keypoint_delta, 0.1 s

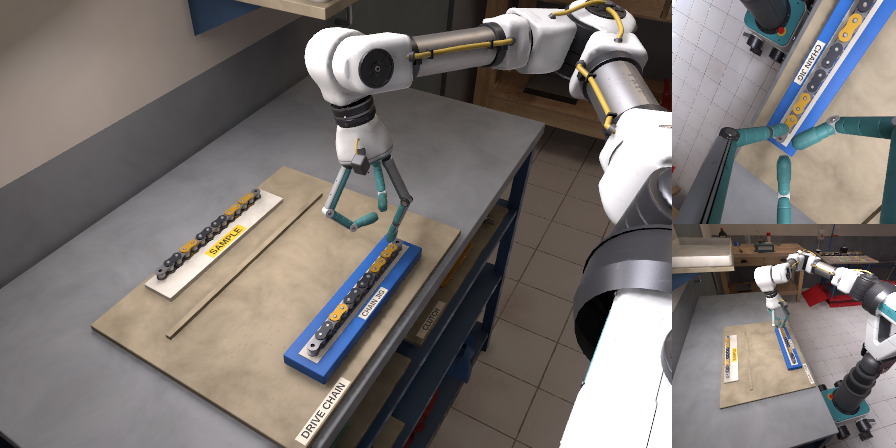R 68 608 677, 25 95 -16, -80 30 52, 9, tips 0 1 199, 14 8 149, -14 8 150. Base. Camera 694, -2 65 76, 100 3 0

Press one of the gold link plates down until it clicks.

R500502501497502502504499497t500499500i500499497m501500496 B500500500
